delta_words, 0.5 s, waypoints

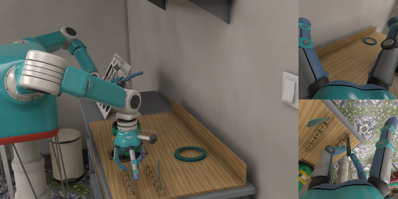R -82 546 1106, 0 100 0, -97 0 -25, 17, tips 0 -15 123, 92 0 112, 0 16 123, -96 0 109. L -82 480 1749, 89 14 -43, -22 -70 -68, 126, tips 0 94 109, 92 0 111, 0 -94 110, -95 0 109. Base. Camera 1492, -1 29 96, 100 4 0

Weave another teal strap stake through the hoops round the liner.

R near 1 tipaway 0 close 11t500505500i503500498m500495500r500500500 L right 0t500499500i502500499m500500500r501500500 B500500500
